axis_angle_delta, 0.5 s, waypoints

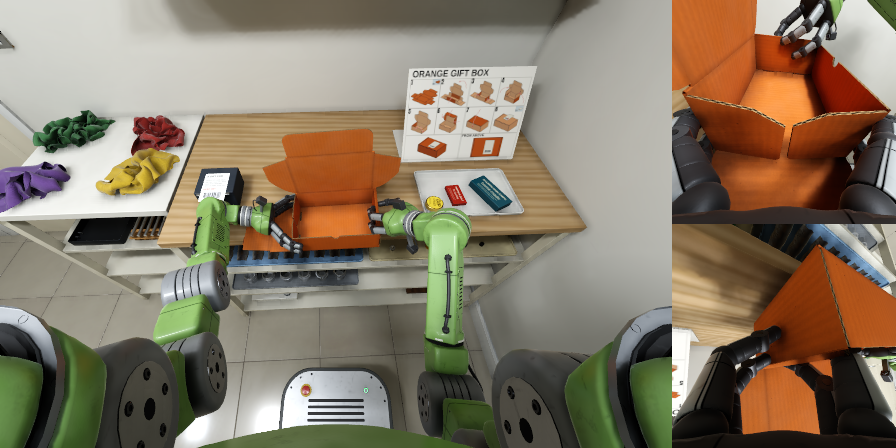R 544 -113 970, 64 42 -64, -55 83 0, 9, tips 19 -10 144, 18 15 145, -18 2 144, -18 -24 146. L 549 97 918, 1 -98 -21, -100 -1 0, 126, tips 18 90 135, 18 -87 137, -18 -86 138, -18 87 138. Base. Head 0 56. Camera 104 1 1572, 56 0 -83, 0 -100 0

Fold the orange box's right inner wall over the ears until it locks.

right position: 0.0 0.2 0.1; rotation: 0.12 0.03 0.99 1.2; gripper: 0.0; thumb: 0.0 0.5 -0.2; index: 0.0 -1.0 -0.4; middle: 0.0 -1.0 -0.6; ring: 0.0 1.8 -0.5
left position: 0.1 -0.1 0.0; rotation: 0.24 0.47 0.85 0.7; thumb: 0.0 0.0 0.0; index: 0.0 -0.2 -0.1; middle: 0.0 -0.2 -0.1; ring: 0.0 0.0 0.0
